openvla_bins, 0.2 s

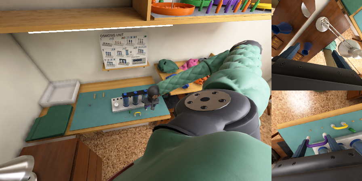R 118 140 865, -2 62 78, -98 13 -13, 66. L -644 305 157, 0 69 72, 73 -49 47, 110. Base. Head -43 46. Camera 840, 0 -69 -73

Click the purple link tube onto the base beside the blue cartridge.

120 99 105 128 128 128 130 128 128 128 128 128 128 255 128 128 128 128 128
